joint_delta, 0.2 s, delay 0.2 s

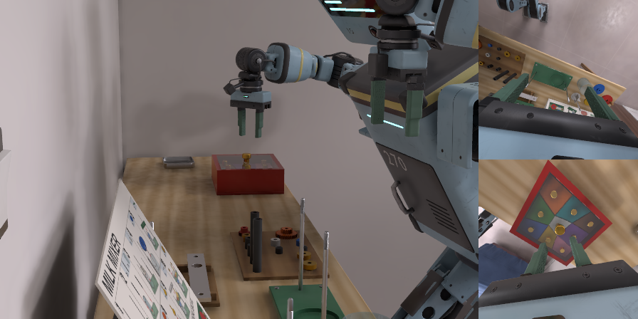R joints 102 106 -61 116 -81 97 -29, 318 -545 157, 0 0 -100, 66 -75 0, 44. L joints 27 118 37 115 -50 104 -140, 346 366 338, 0 0 -100, 0 100 0, 110. Torso joints 355. Base. Camera 913 1430 537, -27 -94 -22, -96 27 1

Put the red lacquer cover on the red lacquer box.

R509512520505517527498500 L500500500500500499500500
